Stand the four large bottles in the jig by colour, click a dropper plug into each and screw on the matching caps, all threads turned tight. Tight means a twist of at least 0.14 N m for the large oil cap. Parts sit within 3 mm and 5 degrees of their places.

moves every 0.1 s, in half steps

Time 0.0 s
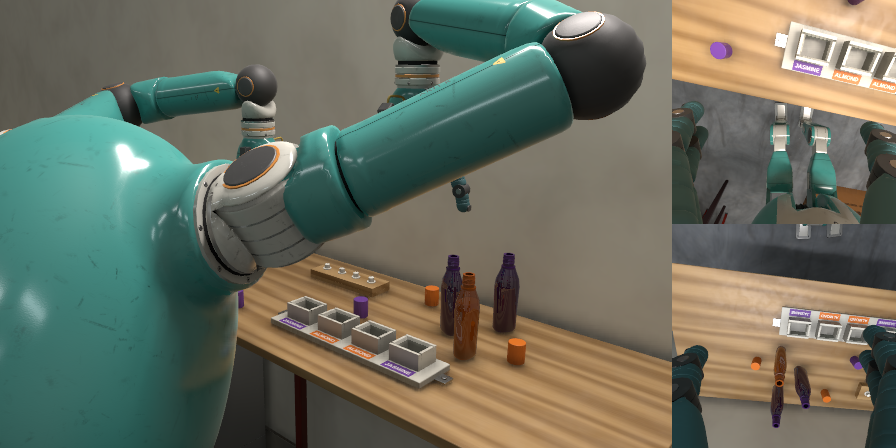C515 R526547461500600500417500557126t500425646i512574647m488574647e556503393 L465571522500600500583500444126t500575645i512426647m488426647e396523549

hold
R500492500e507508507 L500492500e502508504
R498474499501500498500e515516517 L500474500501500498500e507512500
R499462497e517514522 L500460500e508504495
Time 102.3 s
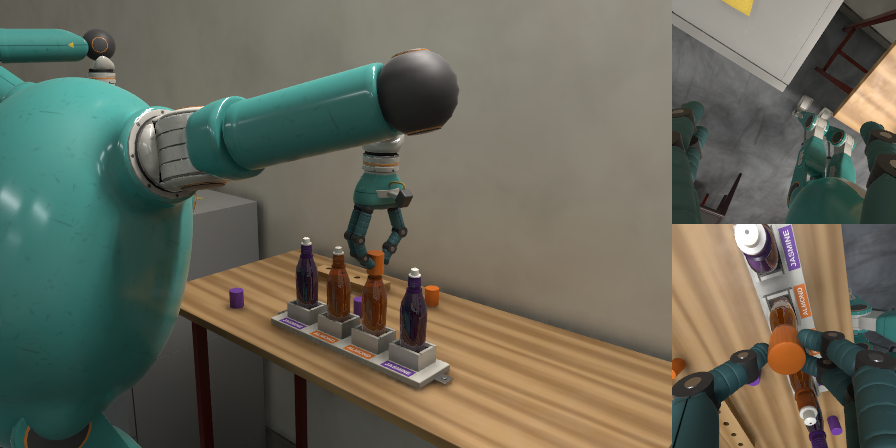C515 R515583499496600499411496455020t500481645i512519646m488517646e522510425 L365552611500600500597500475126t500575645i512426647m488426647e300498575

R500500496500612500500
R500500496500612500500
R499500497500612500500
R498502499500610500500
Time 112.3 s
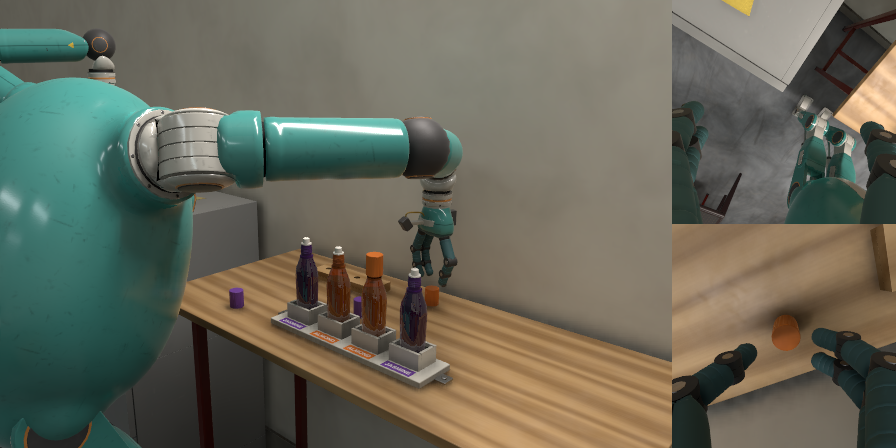C515 R549611551500600500456500590046t500468645i512531646m488531646e530534481 L365552611500600500597500475126t500575645i512426647m488426647e300499575

R498550499t500504500i500496500m500496500e496520510
R497544501i500495500
R499530502t500505500m500495500
R500518500t500505500i500495500m500495500
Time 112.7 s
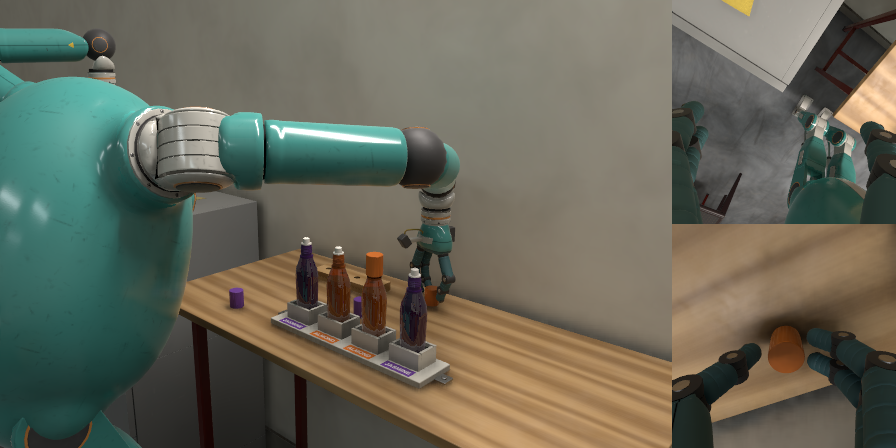C515 R549619551500600500456500590037t500473645i512527646m488527646e529538482 L365552611500600500597500475126t500575645i512426647m488426647e300498575

Rt500504500i500496500m500496500
Rt500504500i500496500m500496500
Rt500504500i500496500m500496500
Rt500504500i500496500m500496500
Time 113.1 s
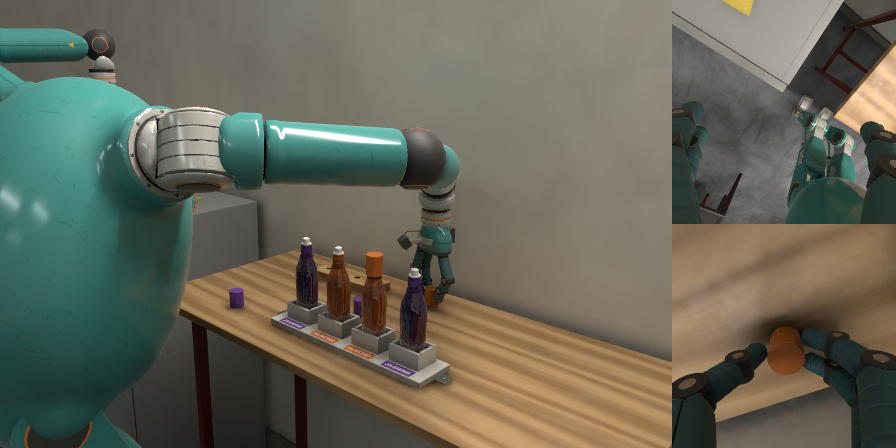C515 R549619551500600500456500590028t500478645i512522646m488522646e529538482 L365552611500600500597500475126t500575645i512426647m488426647e300498575

Rt500504500i500496500m500496500
Rt500504500i500496500m500496500
Rt500499500i500501500m500496500
R500498500t500501500i500499500m500501500
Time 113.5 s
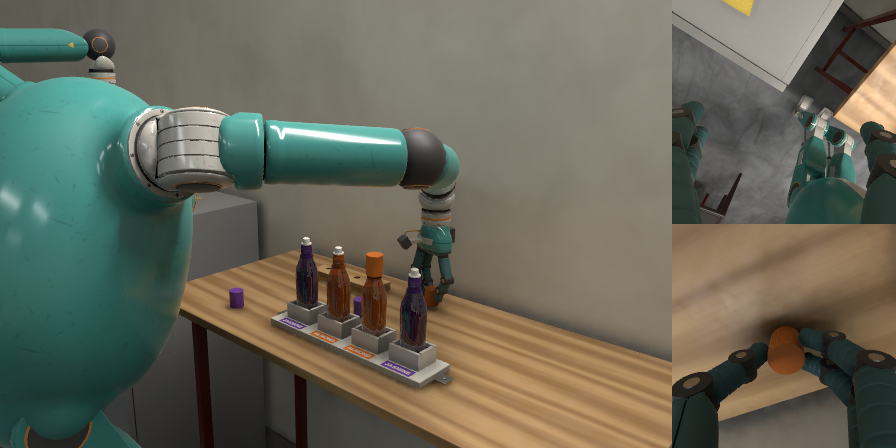C515 R549619551500600500456500590024t500479646i512520647m488519647e529538482 L365552611500600500597500475126t500575645i512426647m488426647e300498575

R500488500t500507498i500495499m500496499
R498472499500498500500t500513495i500491497m500493497
R490450494500484500500t500508497i500494498m500494498
R477432483500466500500t500508497i500493498m500493498
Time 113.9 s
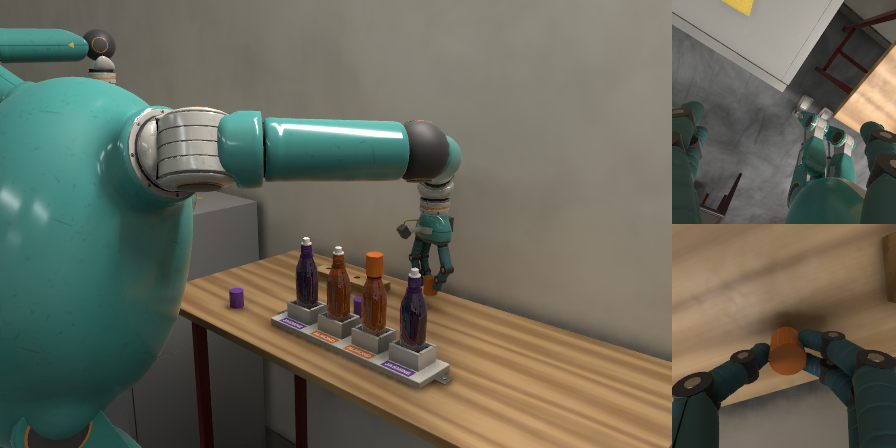C515 R547612551500600501449500586021t500481645i512519646m488519646e530535481 L365552611500600500597500475126t500575645i512426647m488426647e300498575

R458424469502438501500t500509497i500491498m500492498
R442424456501412503500t500511496i500491497m500491497e510450440
R435432449499398502500t500512496i500490497e507454440
R430440449499394502500t500513495i500489496m500489496e504462446
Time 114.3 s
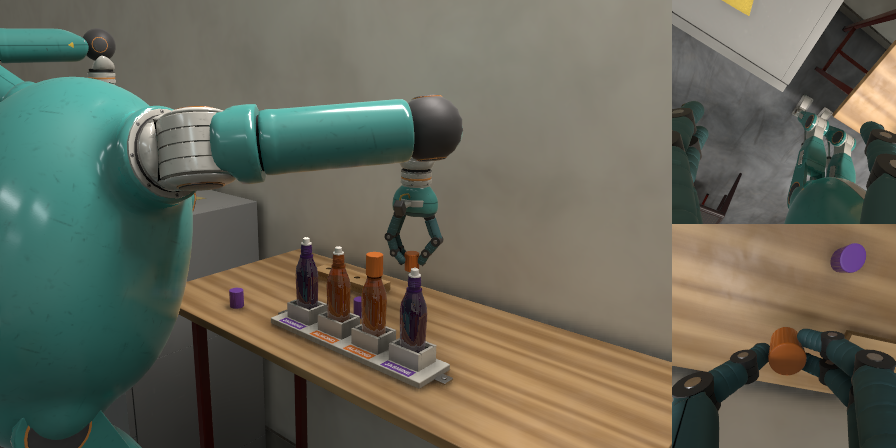C515 R535596541499600501407499537020t500482645i512519646m488519646e532525469 L365552611500600500597500475126t500575645i512426647m488426647e300498575

R429446448500394504500t500515494i500488496m500488496e500470451
R432444450500394504500e498470451
R432446450498394503500t500516494i500487496e496470462
R432448450498396503500m500488496
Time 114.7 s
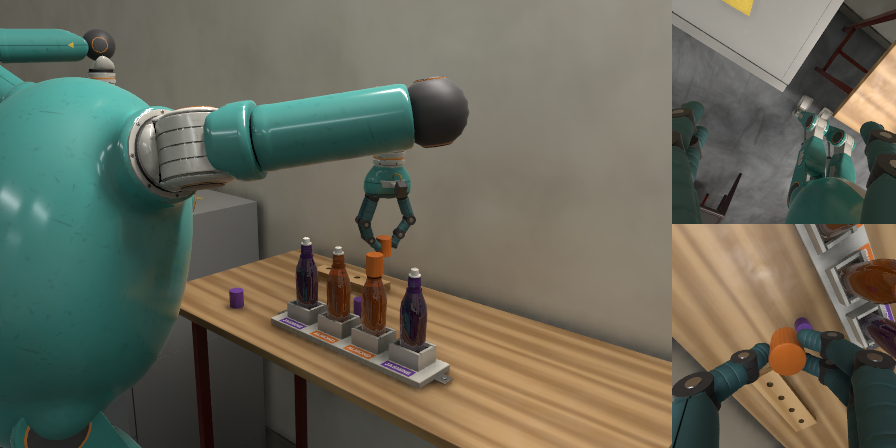C515 R520584530497600499408497461020t500482645i512519646m488518646e532518458 L365552611500600500597500475126t500575645i512426647m488426647e300498575

R432446450498396503500
R430448449499394502500
R429450451499394502500
R432456450497396501500e494474480
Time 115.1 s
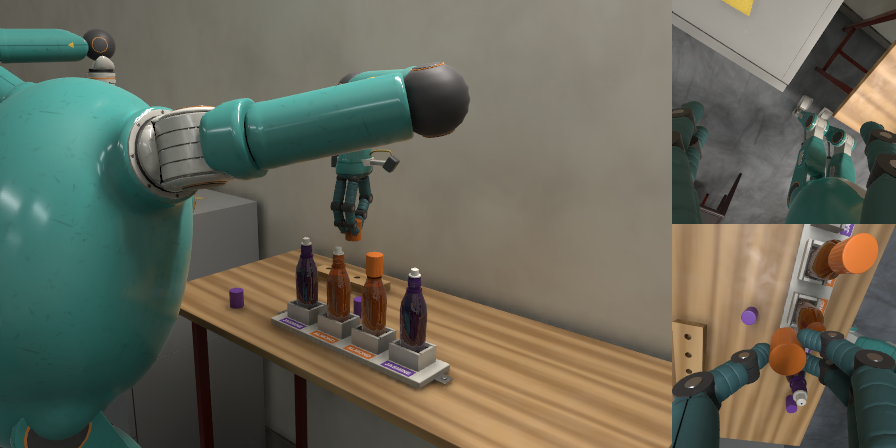C515 R505573520499600497462496408020t500482645i512519646m488518646e530514451 L365552611500600500597500475126t500575645i512426647m488426647e300498575

R441468455498406499500e493478481
R450484464500422500500e494488487
R467504477499450502500
R485516490499476502500
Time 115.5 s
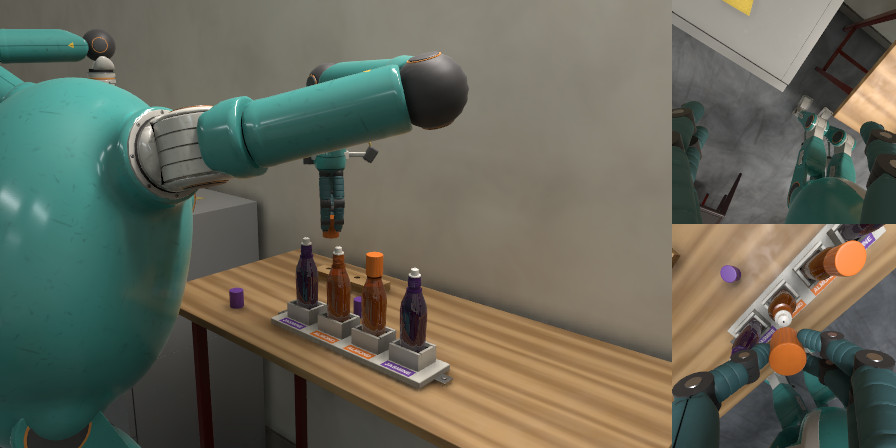C515 R496571513501600496510496401020t500482645i512519646m488518646e529511448 L365552611500600500597500475126t500575645i512426647m488426647e300498575

R495514497499492502500
hold
R500500500
hold
R502502501
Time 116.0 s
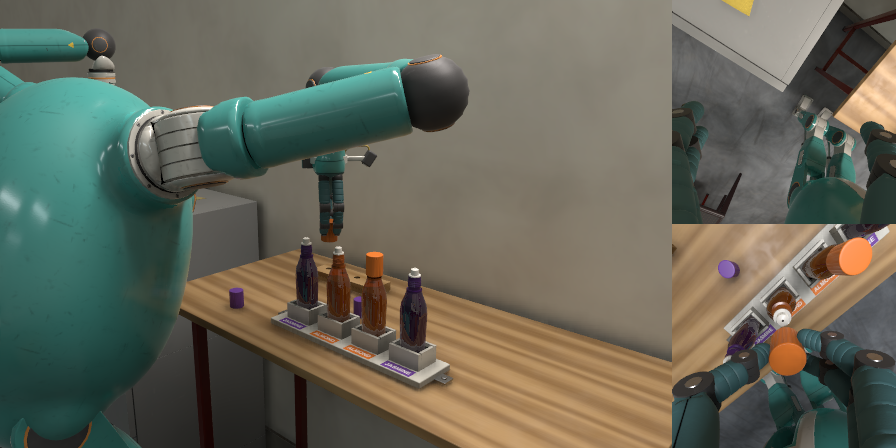C515 R496572513500600496512496401020t500482645i512519646m488518646e529512448 L365552611500600500597500475126t500575645i512426647m488426647e300498575

R511508502501500498500
R518516505
R518526505502500497500
R512534503
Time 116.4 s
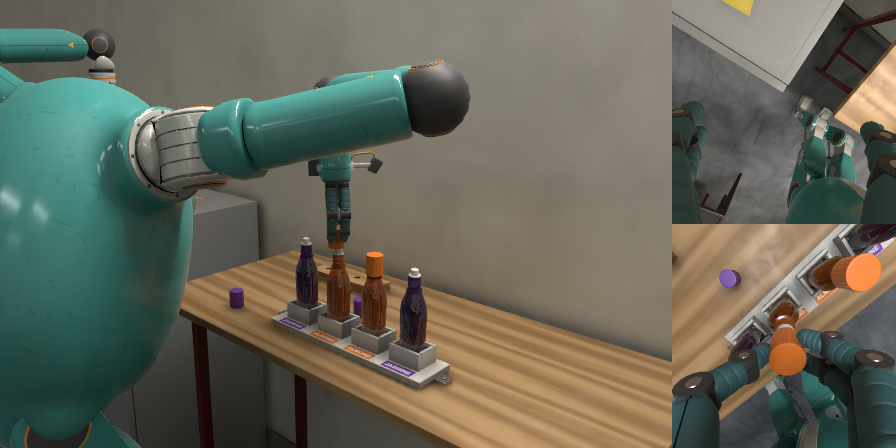C515 R499576513502600497512497401020t500482645i512519646m488518646e530513448 L365552611500600500597500475126t500575645i512426647m488426647e300498575

R506534502499500497500
R503528499499500497500
R500522500501500498500
R500516500501504498500
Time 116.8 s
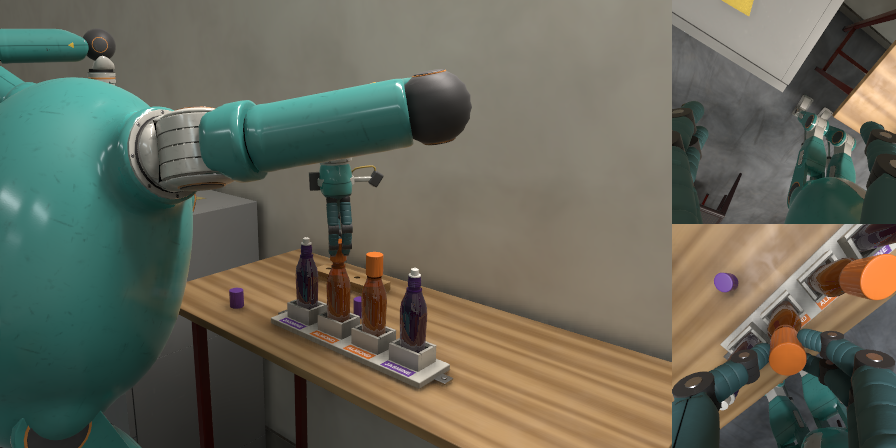C515 R499582514504600497512497401020t500482645i512519646m488518646e530516448 L365552611500600500597500475126t500575645i512426647m488426647e300498575

R502508501500524500500
R503508499500550500500
R503508499500582500500e500498500
R503506499500604500500e499492497
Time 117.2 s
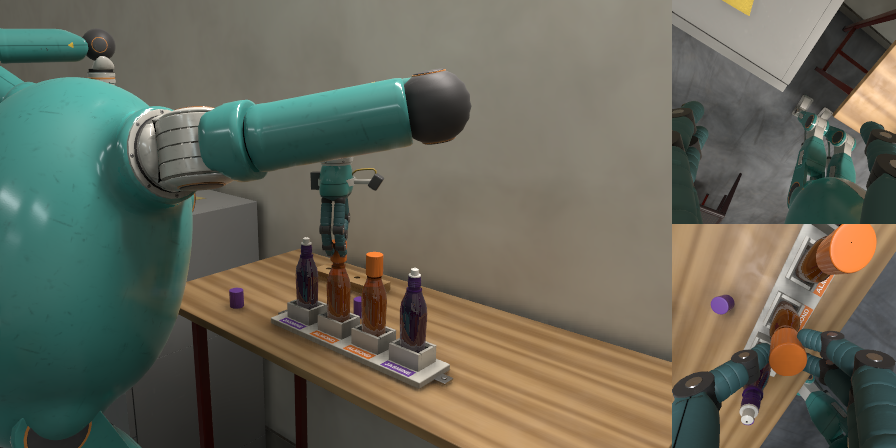C515 R500582513502600496468497405019t500482645i512519646m488519646e530516448 L365552611500600500597500475126t500575645i512426647m488426647e300498575

R503506499500614500500t500515494i500486495m500487496
R503508499500616500500
R501506498502616501500
R502506497502618501500
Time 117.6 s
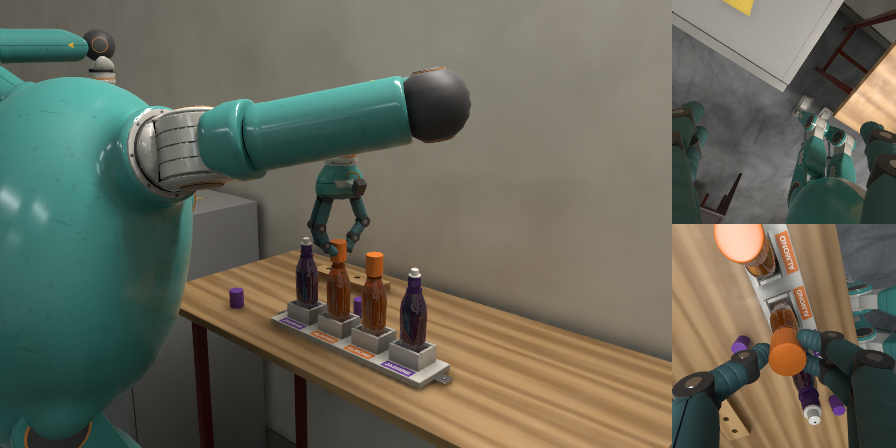C515 R500582513498600496408497461019t500482645i512518646m488518646e530515447 L365552611500600500597500475126t500575645i512426647m488426647e300498575

R502506497500618500500e498494489
R501506498499616502500
R499506497499616502500
R499506497500618500500
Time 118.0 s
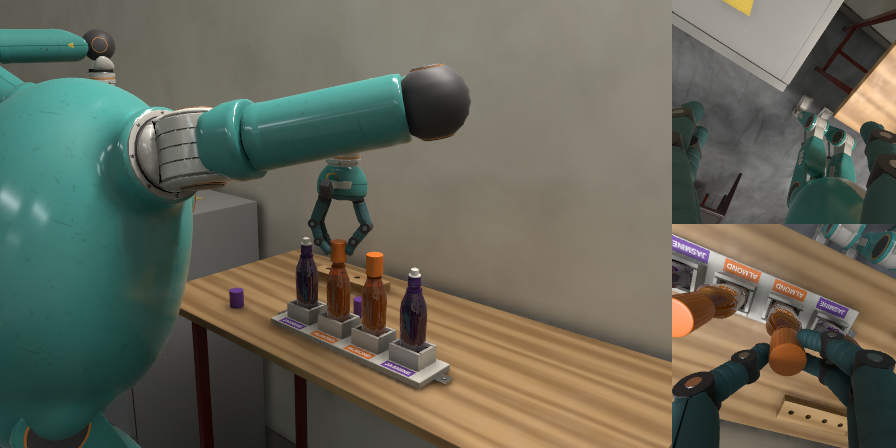C515 R500582513496600499410497543019t500482645i512518646m488518646e529514444 L365552611500600500597500475126t500575645i512426647m488426647e300499575

R499506497500618500500
R499506497500616500500e496494488
R499506497500616500500
R497506498500616500500
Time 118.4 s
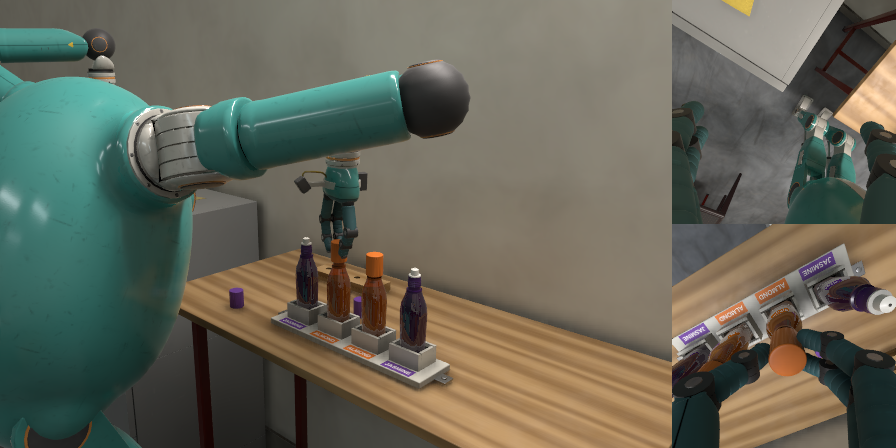C515 R500582512497600502473497596019t500482645i512518646m488518646e528513442 L365552611500600500597500475126t500575645i512426647m488426647e300498575

R497506498502618501500
R498506499502618501500e496492495
R497506501499616502500
R497506501499616502500
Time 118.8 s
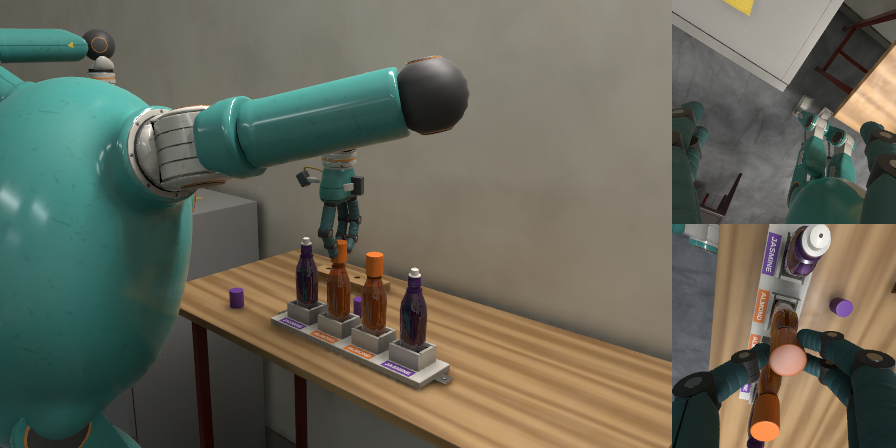C515 R499582512499600504554497584019t500482645i512518646m488518646e528512441 L365552611500600500597500475126t500575645i512426647m488426647e300498575

R499506502500616500500
R499506502500618500500
R499506502500618500500
R499506502500616500500e500494514
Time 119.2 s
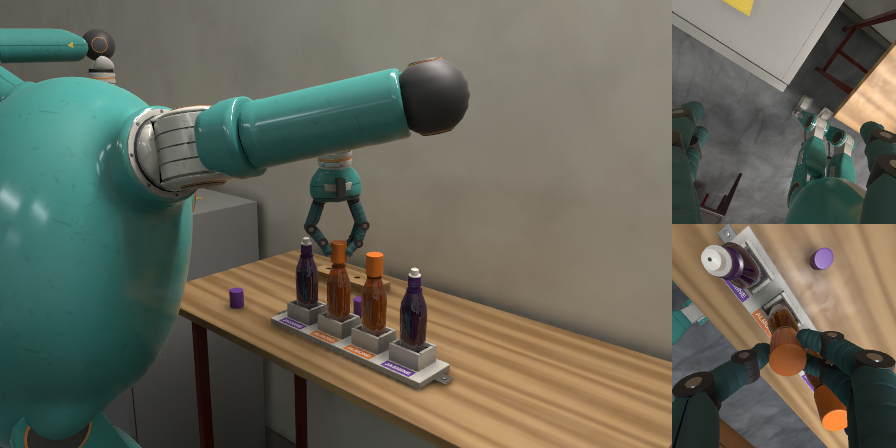C515 R499583513503600503599497514019t500482645i512518646m488518646e528512443 L365552611500600500597500475126t500575645i512426647m488426647e300498575

R501506503500616500500
R501506503500614500500
R501506503500594500500
R500506500500570500500
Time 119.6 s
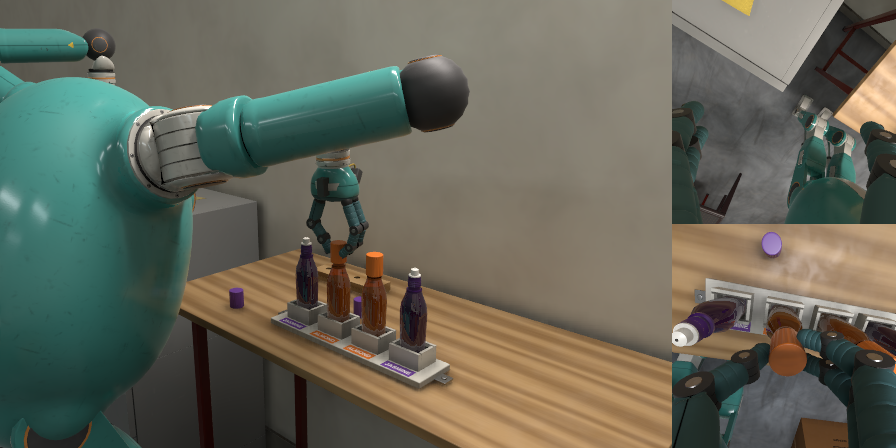C515 R499583513504600501583497444019t500482645i512518646m488518646e529512446 L365552611500600500597500475126t500575645i512426647m488426647e300498575

R500506500500540500500
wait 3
R500504500t500507498i500493498m500493498
R500502500t500499500i500499500m500499500
Rt500498500i500501500m500501500
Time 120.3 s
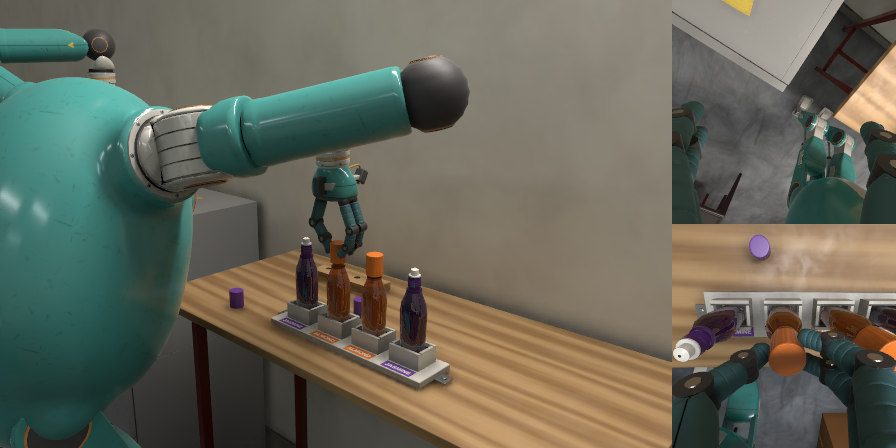C515 R499583513505600500576497435022t500481645i512519647m488519646e529512447 L365552611500600500597500475126t500575645i512426647m488426647e300498575

R502504501500496500500t500498500i500503500m500503500
R500502500500476500500t500497500i500504500m500504500
R500500500500450500500t500495500i500505500m500505500
R501500498500420500500m500504500
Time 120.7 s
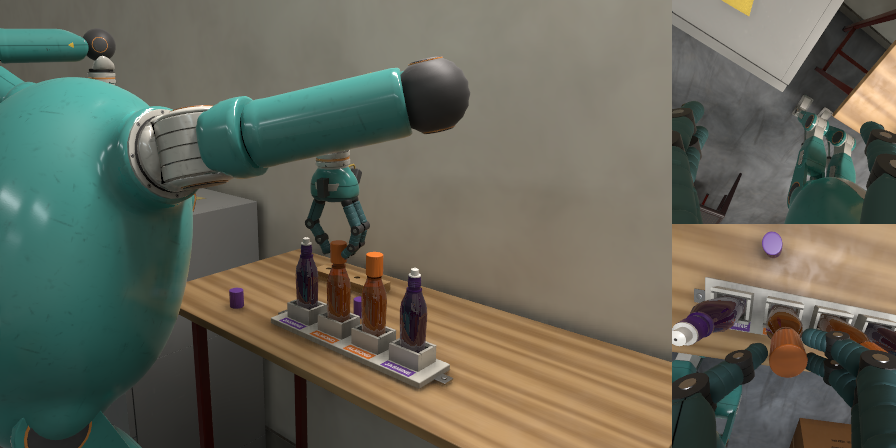C515 R499583513505600501590497457030t500476645i512524647m488523646e529512446 L365552611500600500597500475126t500575645i512426647m488426647e300498575

R499500497500396500500i500502500e495494485
R500500496500386500500
R499500497500384500500t500499500
R501502498500384500500
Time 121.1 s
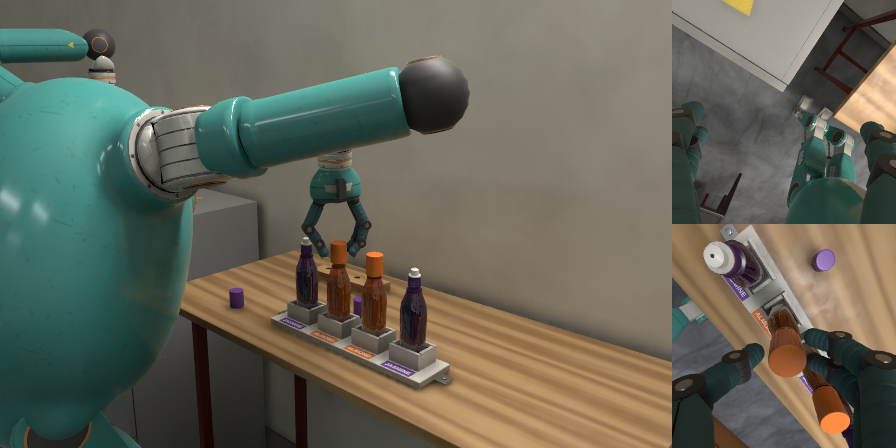C515 R499583513502600504592496538034t500474645i512525647m488525646e528512443 L365552611500600500597500475126t500575645i512426647m488426647e300499574

R503500499500384500500
R504500498500384500500
R503500499498384499500e499500497
R503500499498384499500
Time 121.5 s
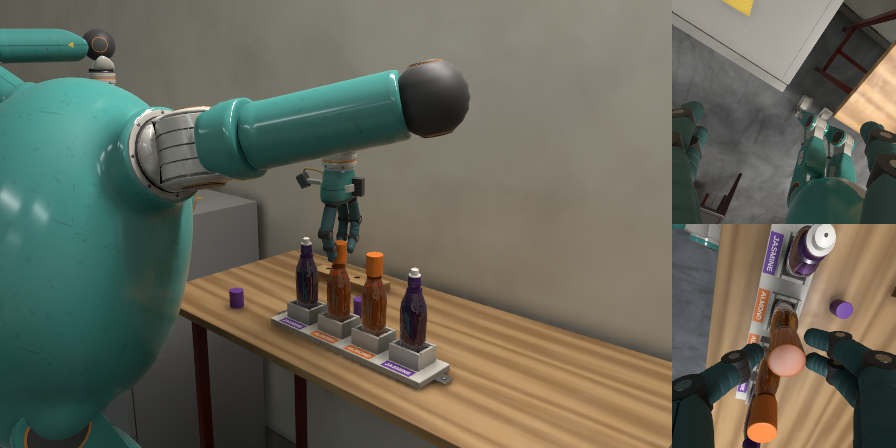C515 R499583512499600504532496595034t500474645i512525647m488525646e528513441 L365552611500600500597500475126t500575645i512426647m488426647e300499574

R502500501500382500500
R503502499499382502500
R502500501500384500500e501502510
R502500501500384500500
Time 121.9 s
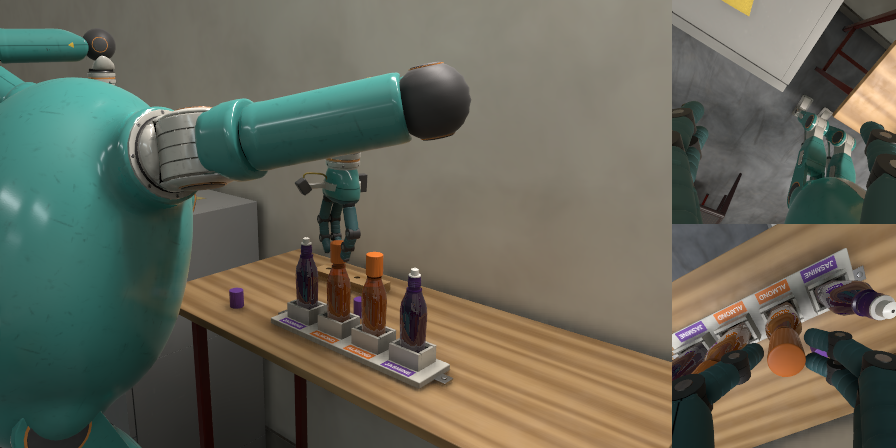C515 R500583512496600502449496586034t500474645i512525647m488525646e528514442 L365552611500600500597500475126t500575645i512426647m488426647e300498574

R501500503500384500500
R501500503500384500500e504502517
R501500503500384500500
R501500503500384500500
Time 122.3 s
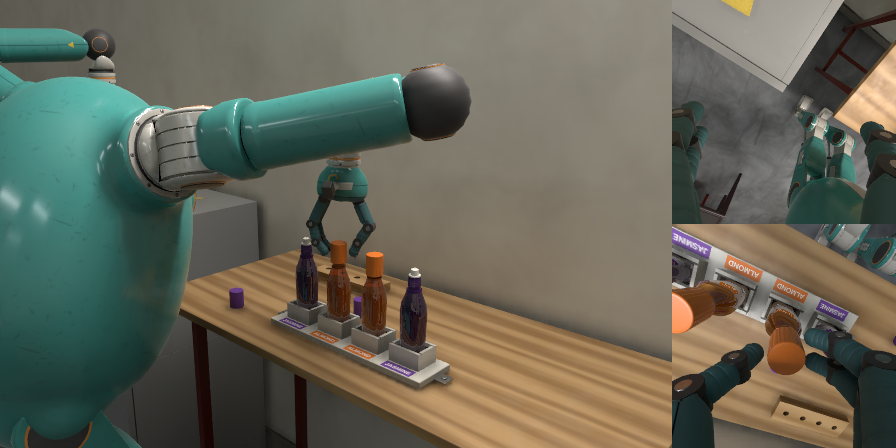C515 R500583513496600498402496518034t500474645i512525647m488525646e529514444 L365552611500600500597500475126t500575645i512426647m488426647e300498575

R499502502498384499500
R499500502500384500500e503502514
R499500502500384500500
R499500502500384500500
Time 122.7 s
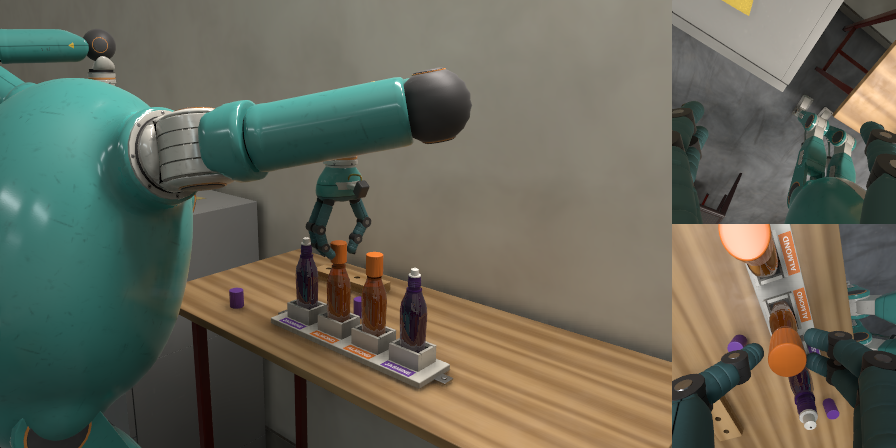C515 R500583513499600495422496438034t500474645i512525647m488525646e530515447 L365552611500600500597500475126t500575645i512426647m488426647e300499575

R498500503500384500500
R497500501500384500500e500502507
R497500501500388500500t500503500i500496500m500497500
R498500499500406500500t500504500i500495500m500496500
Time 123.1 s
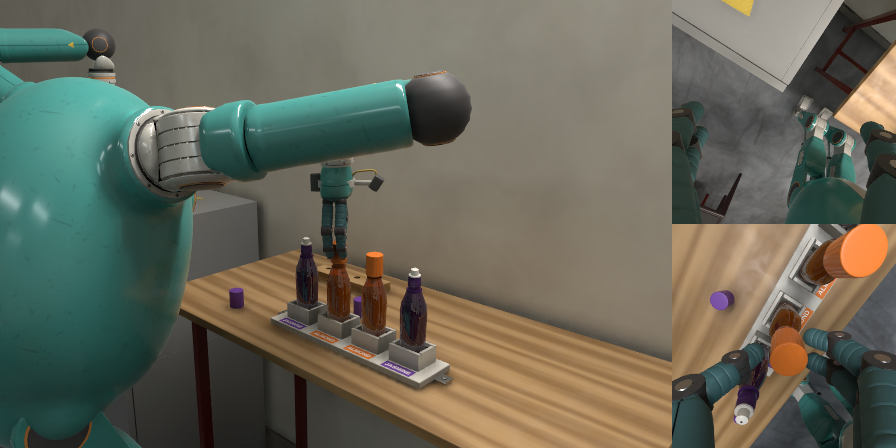C515 R499583514503600496493497400032t500475645i512523647m488524646e530516449 L365552611500600500597500475126t500575645i512426647m488426647e300498574

R498502499500430500500i500495500m500496500
R500500500500462500500t500504500i500495500m500496500
Rt500504500i500495500m500496500
Rt500504500i500495500m500496500
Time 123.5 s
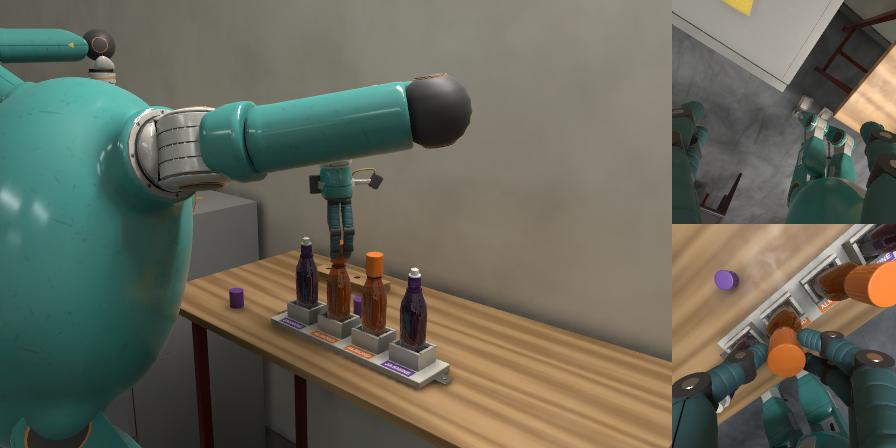C515 R499583514504600497517496402023t500479645i512519647m488520646e530517448 L365552611500600500597500475126t500575645i512426647m488426647e300498575

R500500500500504500500t500499500i500500499m500496500
R500500500500524500500t500501500i500498499m500501500e499492502
R500500500500550500500t500507498i500494498m500496499
R502500501500578500500t500514495i500489497m500492497
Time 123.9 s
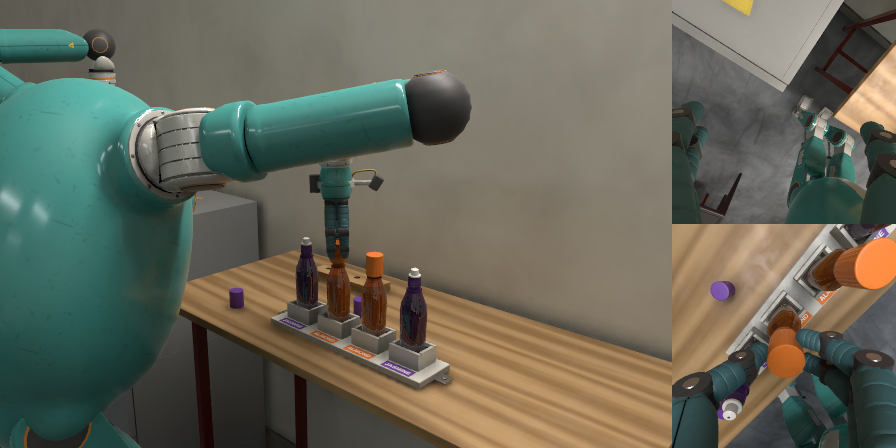C515 R499583514503600496492496400021t500480645i512518646m488519647e530516449 L365552611500600500597500475126t500575645i512426647m488426647e300499575

R503500499500600500500t500515494i500488496m500489496
R503500499500610500500t500515494i500488496m500488496
R503500499501612498500i500488496e498490492
R503500499501610498500
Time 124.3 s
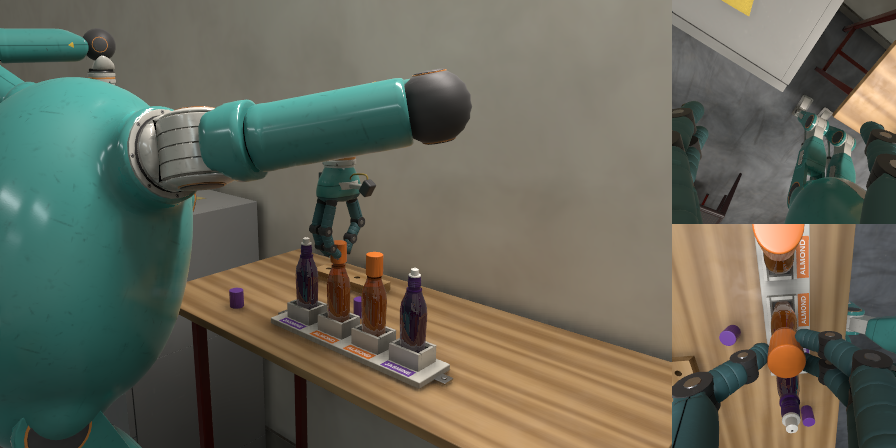C515 R500583513500600496423497437020t500481645i512517646m488518646e530516448 L365552611500600500597500475126t500575645i512426647m488426647e300498575

R503500499500610500500
R501502498499612502500
R501500498500612500500
R499500497501612498500
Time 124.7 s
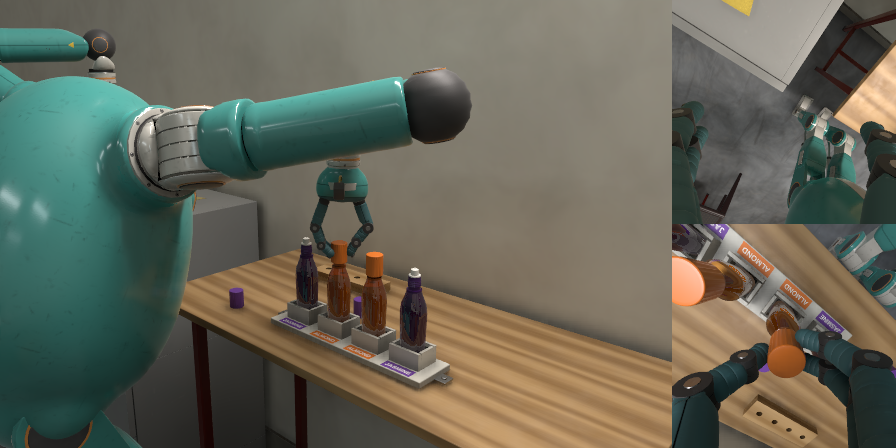C515 R500583513496600497401497513020t500481645i512517646m488518646e530515446 L365552611500600500597500475126t500575645i512426647m488426647e300498575

R499500497501612498500e497490486
R499500497500612500500
R499500497502610501500
R499500497500610500500
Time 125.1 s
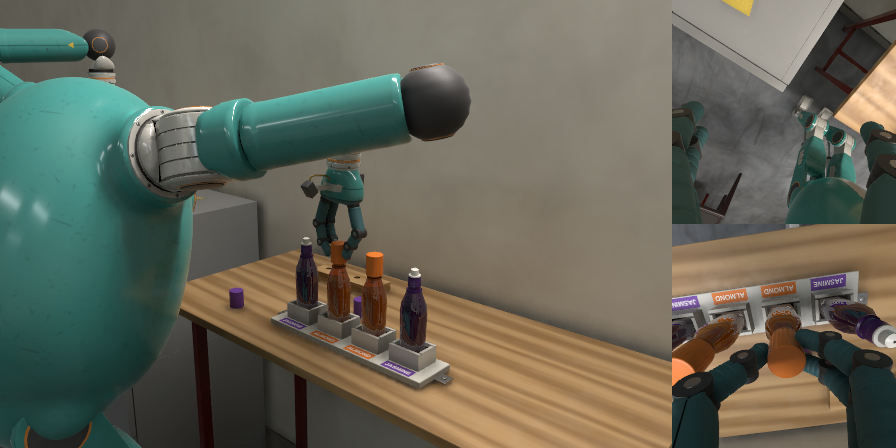C515 R500583512496600501442497581020t500481645i512517646m488518646e529514443 L365552611500600500597500475126t500575645i512426647m488426647e300498575

R499502497500612500500
R498502499500612500500e496492491
R498500499500612500500
R497500501500612500500
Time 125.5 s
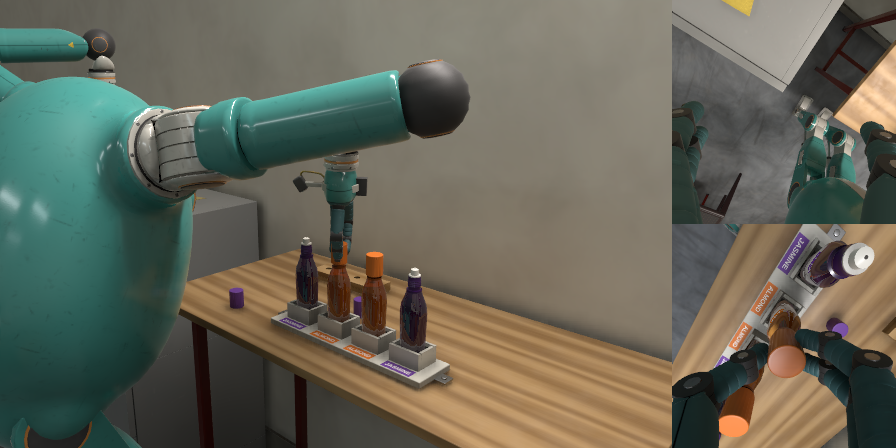C515 R500584512498600504520497598020t500481645i512517646m488518646e528513441 L365552611500600500597500475126t500575645i512426647m488426647e300498575

R497502501500612500500
R497502501500612500500
R497500501500612500500e498490506
R497502501500610500500
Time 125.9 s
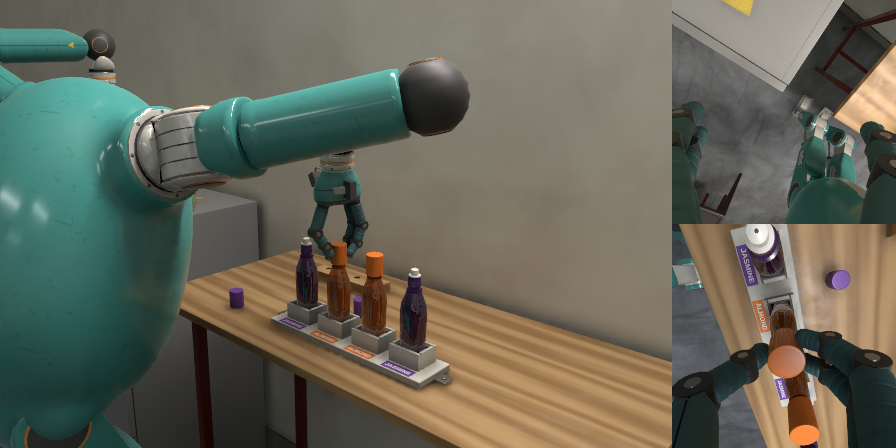C515 R499584512501600504585497552020t500481645i512517646m488518646e528512442 L365552611500600500597500475126t500575645i512426647m488426647e300498575

R498502503500612500500
R498500503500612500500
R499502502500610500500t500515494i500487496m500488496
R501502503501598498500
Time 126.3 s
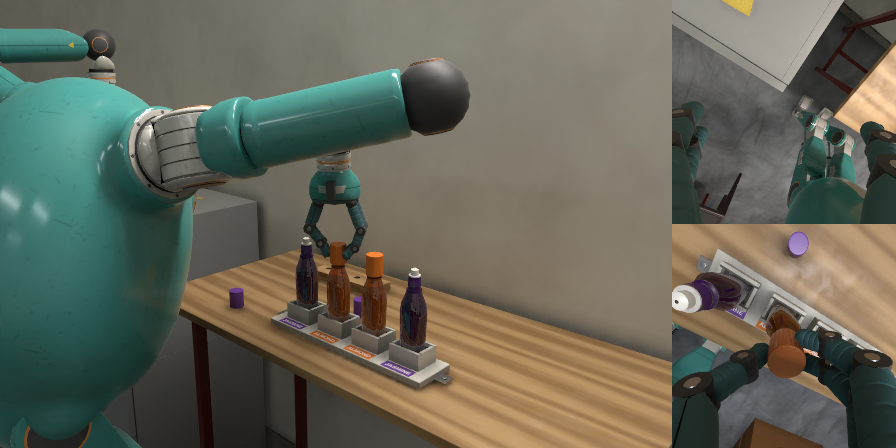C515 R499584513504600502597497474019t500481645i512517646m488518646e529512445 L365552611500600500597500475126t500575645i512426647m488426647e300498575

R501502503500584500500
R499502502500566500500t500516493m500487495e502494508
R500502500500548500500
R500502500500526500500
